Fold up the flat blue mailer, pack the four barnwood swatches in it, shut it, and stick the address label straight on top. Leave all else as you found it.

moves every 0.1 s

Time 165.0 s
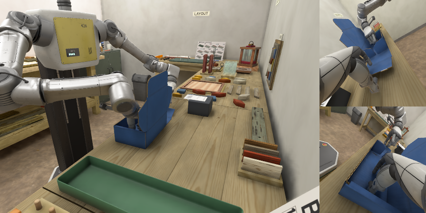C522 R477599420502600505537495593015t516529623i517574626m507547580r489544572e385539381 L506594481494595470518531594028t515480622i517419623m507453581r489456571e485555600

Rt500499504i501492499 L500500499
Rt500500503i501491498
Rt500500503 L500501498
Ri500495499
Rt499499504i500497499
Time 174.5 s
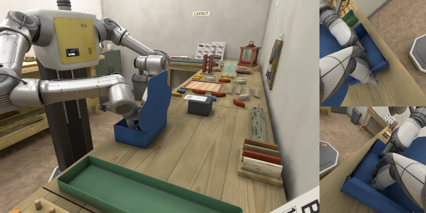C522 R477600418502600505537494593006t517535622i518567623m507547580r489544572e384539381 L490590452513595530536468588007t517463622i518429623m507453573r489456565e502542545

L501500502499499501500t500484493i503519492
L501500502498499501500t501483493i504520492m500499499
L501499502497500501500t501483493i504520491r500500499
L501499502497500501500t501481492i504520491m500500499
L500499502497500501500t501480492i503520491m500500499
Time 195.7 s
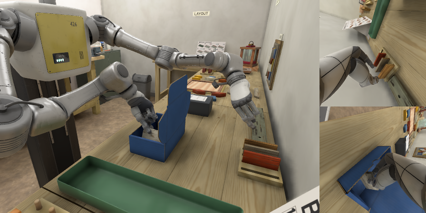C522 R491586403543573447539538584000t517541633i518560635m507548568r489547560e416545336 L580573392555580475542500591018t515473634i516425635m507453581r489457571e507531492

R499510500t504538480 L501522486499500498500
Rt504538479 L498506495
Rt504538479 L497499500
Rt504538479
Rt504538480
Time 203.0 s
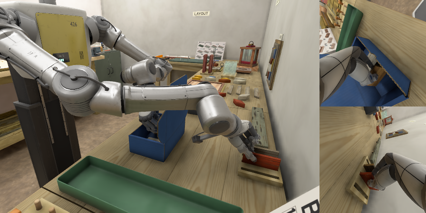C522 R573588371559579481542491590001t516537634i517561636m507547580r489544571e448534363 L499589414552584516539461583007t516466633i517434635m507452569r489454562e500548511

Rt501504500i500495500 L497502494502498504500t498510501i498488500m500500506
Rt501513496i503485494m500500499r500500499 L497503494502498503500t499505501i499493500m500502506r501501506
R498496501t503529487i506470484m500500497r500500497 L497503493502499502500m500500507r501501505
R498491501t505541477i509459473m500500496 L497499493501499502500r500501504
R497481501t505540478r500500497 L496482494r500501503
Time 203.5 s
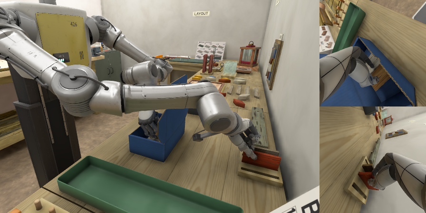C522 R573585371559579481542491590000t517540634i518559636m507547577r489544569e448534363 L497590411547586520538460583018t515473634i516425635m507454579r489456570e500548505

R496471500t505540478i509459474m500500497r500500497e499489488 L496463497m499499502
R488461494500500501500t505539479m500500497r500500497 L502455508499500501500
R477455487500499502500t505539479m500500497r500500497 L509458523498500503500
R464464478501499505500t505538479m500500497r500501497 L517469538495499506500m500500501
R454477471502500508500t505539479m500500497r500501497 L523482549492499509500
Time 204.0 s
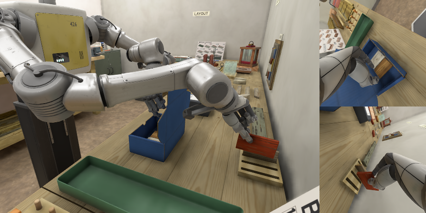C522 R561567363554582481542493591000t517540633i518559636m507547572r489544564e440529347 L502570422541590514541468586018t515473634i516424635m506453580r489457571e506539514

R449487467502500510500t505539479m500500497r500501497 L525490554491499510500e491498572
R448490466502499511500t504538479m500500497 L525494555491498511500
R448491465502499511500t504538479m500501497r500501498 L526496554491498511500
R447491465502500510500t504538479 L528496552491499510500
R445491469502500510500t504538479r500501499e467488473 L535496545492499509500
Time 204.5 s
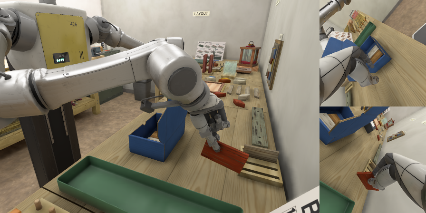C522 R532562345539591483543498590000t517540633i517559636m507548568r489546560e420526327 L516568450523597498543492590018t515473634i516424635m507453580r489457571e498534552

R443493475503499511500t504538479e465486475 L542496535493499508500
R441494486503499510500t504538479 L549496518494499503500
R440496499503500508500t504538479i509458473 L552497500496499497500
R440498512503500507500t504538479 L552498488498500494500
R442499522503500506500t504538480 L550498481498500493500
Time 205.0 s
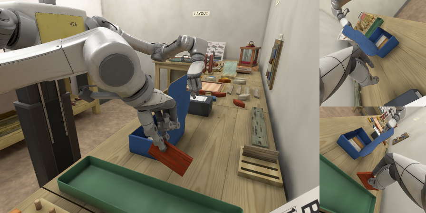C522 R503560343527595487542501591000t517540633i518559636m507548568r489546560e395521315 L541566454521597489543501591018t515473634i516424635m507453580r489457571e498530554

R443499528503500506500t504538480 L548498476498499493500
R444499531503500506500t504538480 L545499472498499493500
R450500537502499506500t504538480 L539500464498500493500
R459502544498499504500t504538480 L532501456497500492500
R480504553490498500500t504538480 L523501450495499492500
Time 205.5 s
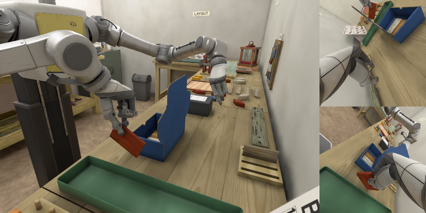C522 R474561364519597485542506591000t517540633i518559636m507548568r489546560e378520311 L567566434533593483542502591018t515473634i516424635m507453580r489457571e507531532

R502506561482497496500t504538480 L514502447495499492500
R519507563478496494500t504538480 L510503445495499491500
R528510559477496492500t504538480 L508503445494499491500
R526522551481496490500t504538480 L506503444494500492500
R520536541486496489500t504538480 L505502443494500492500
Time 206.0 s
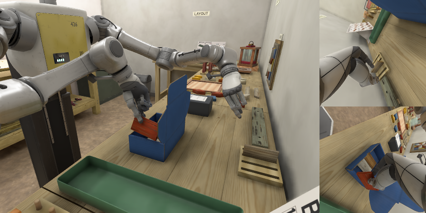C522 R486569393533582453539534586000t517540633i518559636m507548568r489546560e410534325 L574568404544586474542506591018t515473634i516424635m507453580r489457571e508533508

R509546523493496488500t504538480 L504503443494499491500
R500549508497496489500t504538480 L504506444495499491500
R497538500499497493500t504538480 L502519453496500494500
R498523499t504538480 L501531466497500496500
R499511500t504538480 L500525482
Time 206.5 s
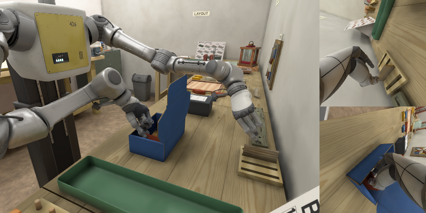C522 R488588397545575451540533586000t517540633i518559636m507548568r489546560e405550333 L577578381552579468541509591018t515473634i516424635m507453580r489457571e504534483

Rt504538480
R499500501t504538480
R499500501500500499500t504538480
Rt504538480
Rt504538480
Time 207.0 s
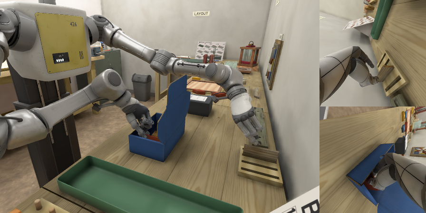C522 R488588397545575451540532586000t517540633i518559636m507548568r489546560e404551333 L577579380553579468541509591018t515473634i516424635m507453580r489457571e503534481

Rt504538480
Rt504538480 L498499501
Rt504538480
Rt504538480 L497498501
Rt504538480
Rt504538480
Rt504538480
Rt504538480
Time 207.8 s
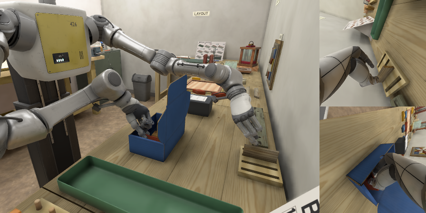C522 R488588397545575451540532586000t517540633i518559636m507548568r489546560e404551333 L577579380553579468541509591018t515473634i516424635m507453580r489457571e503534481

R500499501500500502500t502522491i505474488 L498502502t501497500i500502500
R503498501501502506500t500502499i500497499 L498510502t501495500i500504500
R506498502502503509500t500500499i500501500 L499517501t501495500i500504500
R506498504502504509500t500500499 L499519501t501496500i500505500
R505499506502504508500i500501500 L499515502t501496500i500505500
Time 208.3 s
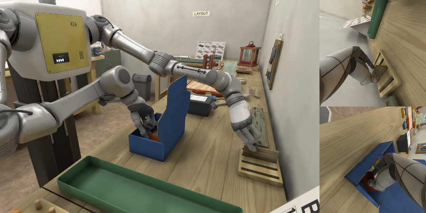C522 R490588398533581451540535585001t517538633i517561636m507548568r489546560e411548334 L577587380553579468542509591010t516467634i516429635m507453580r489457571e501536479

R504500507502503508500t500499500 Lt501496500i500505500
R504501507501503508500t499497500i500504499 L497500502t500496500i500505500
R503501506501503507500t498492501i499509499m500499505r500498505 Lt501496500i501505500
R503501506501502506500t498490501i499512499m500499504r500497507 Lt501496500i501505500
R503502507500501504500t498489501i499511500m500499508r500497507 Lt501496500i501505500
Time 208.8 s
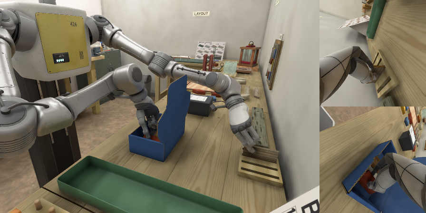C522 R492590401519586452539538584014t515529634i517572635m507547572r489544566e418546338 L577588380553579468542509591000t517461634i517436636m507453580r489457571e501537479

R503503507500501503500t499492500i500508500r500499506 L498496501t500496500i500505500
R503502507500501503500m500501504 L498493501t500495498i500506498
R503498507499501502500i500502500m500500502r500501503 L498487501t502479491i503521490m500500497r500499497
R502491506m499500503 L498478501t504465482i507534481r500500497
R500486505501500500500 L498468506t505460478i508537477m500500496r500500497
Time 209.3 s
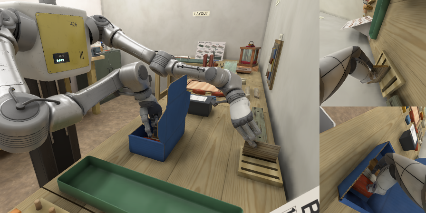C522 R493588404515586451539540583023t514523634i517578635m507547579r489544571e423545341 L577581380553579468542509591000t517459634i517440635m507453578r489456569e502536481

R499482503502499500500m500500502 L496457517501500501500t505461478m500500497r500500497
R499480501503499500500 L494457531503500503500t505461479m500500497r500500497e515489535
R500479500504499500500 L493470547505501505500t505462479i508537477m500500497r500500497e513490544
R499480499505499500500 L492482558506501508500t505462479m500500497r500499497
R499479499505499499500 L492488562506501509500t505462479m500500497r500499497
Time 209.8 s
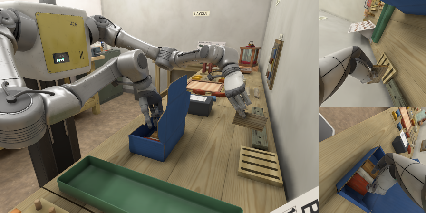C522 R493578405517589458537534587023t514523634i517578635m507547580r489544571e424541338 L573565403546585474541505591000t517459633i518439635m507453573r489456564e508532502

R498480497505499499500 L491491562506501508500t505462479m500500497r500499497
R497480494505499500500 L490492561507501508500t505462479m500500497r500499497
R496481491505499500500 L488491560507501509500t505462479m500500497
R494483489505499499500 L484492558507501509500t505462479m500499497r500499499
R493485487505499499500 L475493555506501509500t505462479r500499499
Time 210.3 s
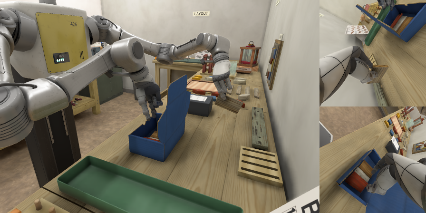C522 R492569402519592466536526590023t514523634i517578635m507547580r489544571e420536333 L568562433535592483542501591000t517458633i518439635m507452569r489454561e508529528

R492486485505499500500 L463494548505501508500t505462479
R492488484506498500500 L453496539504500507500t505462479
R492489483505498500500 L446498531503500507500t504462479e484498542
R492490482505499500500 L443500525503500507500t504462479
R491492482505499500500 L442500523503500507500t504462479
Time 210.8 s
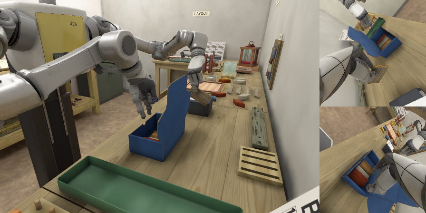C522 R488562392520595477533515593023t514523634i517578635m507547580r489544571e410533325 L539560455523597490542500591000t517458633i518439635m507451568r489454560e500528553

R491492482505499499500 L441500517503501505500t504462479
R492492482505499499500 L439501507504501502500t504462479
R491492482505499500500 L442503490506502497500t504462479
R491492482505499500500 L452505468508503487500t504462479
R492493481505499500500 L462508450509503480500t504462479
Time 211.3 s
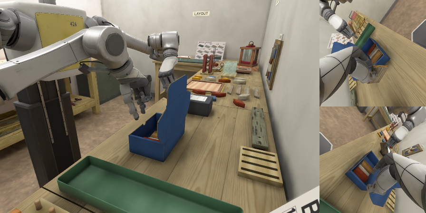C522 R484558384521597486531507595023t514523634i517578635m507547580r489544571e399529318 L512562452530595498543488589000t517458633i518439635m507451568r489454560e497530557

R492493480505499500500 L470509441509503478500t504462479
R492492481505499500500 L476516443507504479500t504462479
R491492483505498499500 L480529453503504481500t504462479
R491492484505498499500 L485541469498504485500t504462479i508538477
R491491484505499500500 L491549488494504489500t504462479
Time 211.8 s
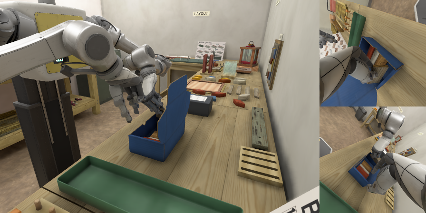C522 R479554373523597497528496596023t514523634i517578635m507547580r489544571e388526314 L501577425563577503539465585000t517458633i518439635m507451568r489454560e501545525

R492491485505499500500 L497545500493504493500t504462479
R493492484505499500500 L499530503t504462479
R493494487504499500500 L500516502499501499500t504462479
R496497493 L500507501t504462479
Lt504462479
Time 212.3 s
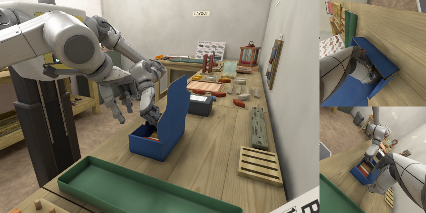C522 R476551367523597504527489596023t514523634i517578635m507547580r489544571e381523312 L501588425567575497540467586000t517458633i518439635m507451568r489454560e494555530

Lt504462479
Lt504462479
L500500502t504462479
Lt504462479
R500499500 Lt504462479
Lt504462479
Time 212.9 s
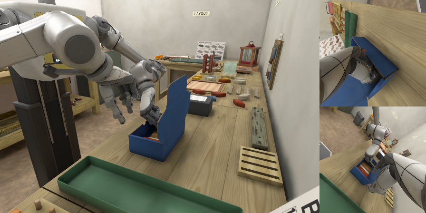C522 R477552366523597504527490596023t514523634i517578635m507547580r489544571e381523312 L501588425566575497540467586000t517458633i518439635m507451568r489454560e493555530

R500500501 Lt504462479
Lt504462479
Lt504462479
Lt503469485i506532483
L501499499502499503500t501487495i502513495
L502498497505497506500t500501500i500499500
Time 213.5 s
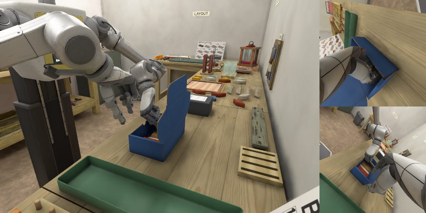C522 R477552367523597504527490596023t514523634i517578635m507547580r489544571e381523312 L501588425565576499540467585000t517459633i518439635m507451568r489454560e494554529

L502497495506496507500
L500498494505497507500
L499498494505497507500t500500499i500500499
L499499495505497507500t500502500i500498500
L498499495504497506500t499507500i499494500m500500502r500501503
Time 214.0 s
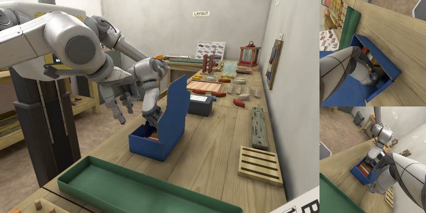C522 R477552367523597504527490596023t514523634i517578635m507547580r489544571e381523312 L501588422554584511540464584002t517461633i517436635m507451568r489454560e498551520

L498499495504498504500t498511500i499489500m500499504r500502506
L497500495504498503500t498512500i499488500m500500506r500503507
L497501495503498503500t498510500i499490500m500504506r500502507
L497500494502499502500m500503505r500501505
L497497494502499502500i500498500m500501504
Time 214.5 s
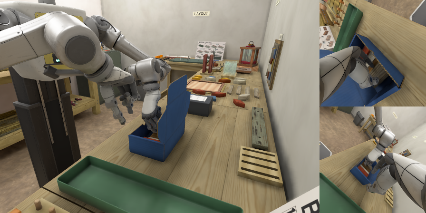C522 R477552366523597504527490596023t514523634i517578635m507547580r489544571e381523312 L500589419548586518539460583022t514476634i516421635m507454576r489457569e499549513

L497480495499500503500m500499504r500500502
L498460497495502505500i500501500m500500502e508487499
L503450508492503508500m500499502e510484514
L509451521490503510500
L517458535489504511500
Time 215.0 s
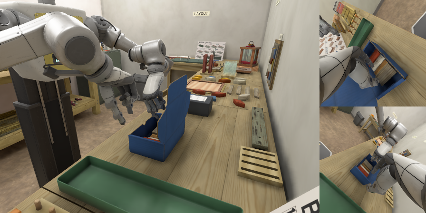C522 R477552366523597504527490596023t514523634i517578635m507547580r489544571e381523312 L501570420538592508546474585024t514477634i516422635m507453580r489457571e503543518

L522467545489504511500
L524474550489504511500
L525477551489504511500
L526478552490503511500e483487554
L525479550490503511500
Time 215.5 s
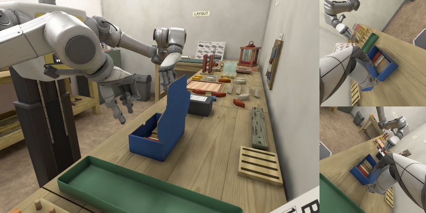C522 R477552367523597504527490596023t514523634i517578635m507547580r489544571e381523312 L513555445519597486555502584024t514477634i516422635m507453580r489457571e499534551

L516486532493502507500
L505495512498501503500
hold
hold
hold
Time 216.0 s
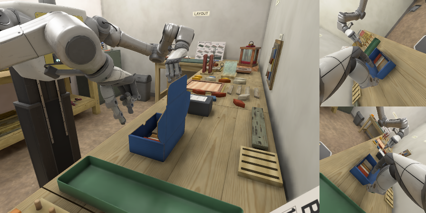C522 R477552367523597504527490596023t514523634i517578635m507547580r489544571e381523312 L517551453512597480556510582024t514477634i516422635m507453580r489457571e496532558

hold
L500500502
hold
L500500501
hold
hold
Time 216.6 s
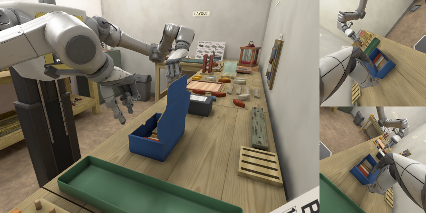C522 R477552367523597504527490596023t514523634i517578635m507547580r489544571e381523312 L517552453512597480556510582024t514477634i516422635m507453580r489457571e495532558

hold
B491500500
B477500499
B463500499
R493495503 B457500499
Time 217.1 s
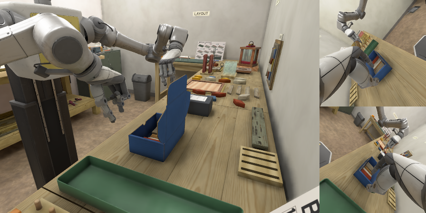C522 R467552371523597504527490596023t514523634i517578635m507547580r489544571e372523316 L507552457511597480556510582024t514477634i516422635m507453580r489457571e487532562

B461500499
B474500500
hold
hold
L504502498
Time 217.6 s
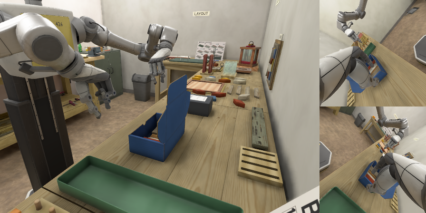C522 R459552375523597504527490596023t514523634i517578635m507547580r489544571e363523321 L499552461511597480556510582024t514477634i516422635m507453580r489457571e477532566

hold
hold
hold
hold
hold
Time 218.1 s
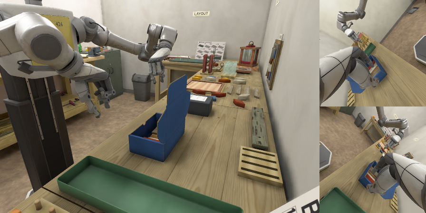C522 R458551375523597504527490596023t514523634i517578635m507547580r489544571e362523321 L498552461512597480556510582024t514477634i516422635m507453580r489457571e477532566

hold
hold
Re502505502
Re505516506
Re507527510
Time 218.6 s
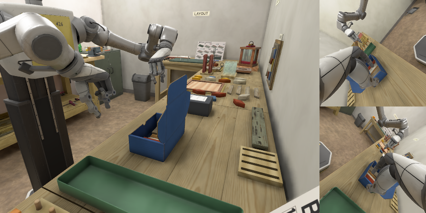C522 R458552375523597504527490596023t514523634i517578635m507547580r489544571e363526322 L498552461512597480556510582024t514477634i516422635m507453580r489457571e477532566

Re508530512
Re507521509
hold
hold
R515494497502494499500 L512493490498506502500
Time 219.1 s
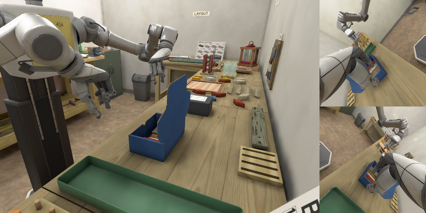C522 R459551375523597504526489596023t514523634i517578635m507547580r489544571e365535325 L499552461511597479557511581024t514477634i516422635m507453580r489457571e477532566

R532488494505488499500 L526488480495512503500
R541487492507486499500 L533487475494515504500
R540487492507485499500 L532487475495515504500
R537485493507485498500 L530485476495514504500
R536485493506486498500 L529485477495514504500
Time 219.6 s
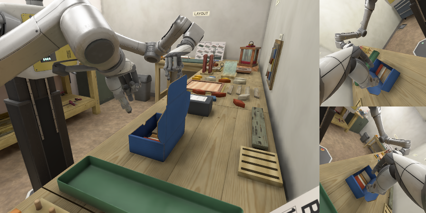C522 R480544371522595524498476597023t514523634i517578635m507547580r489544571e389530331 L516544447495595468576524561024t514477634i516422635m507453580r489457571e488529544

R537487493506486498500 L529486477495514503500
R538490494506486498500 L529490475495514503500
R537502500505488498500 L524502472495513503500
R532515506504490498500 L516515472496510502500
R519526507502494499500 L507526481498506501500
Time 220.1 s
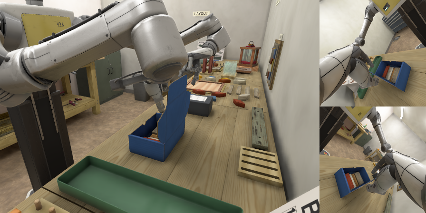C522 R500546371517590539475465590023t514523634i517578635m507547580r489544571e416521346 L529546432480590462586535539024t514477634i516422635m507453580r489457571e494519513

R507531505 L501531492
R500527503 L498527498
R498518501499502500500 L497519500501498499500
R497510502499510500500 L496510501501490499500
R496504504499520500500 L495503501500480499500e496521536
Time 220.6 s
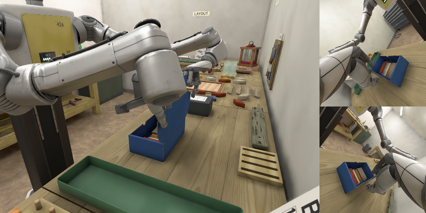C522 R501557373520591536484466593023t514523634i517578635m507547580r489544571e416527348 L529557431484591462582534547024t514477634i516422635m507453580r489457571e492525511

R494499505499524499500 L494499502500475499500
R494497505500525499500 L493497502500475499500
R494499504500525497500e463522485 L492499501498475497500
R495500504498524494500t500501500 L492500501496476495500
R494500506497524493500 L492500501496476494500t500499500i500502500
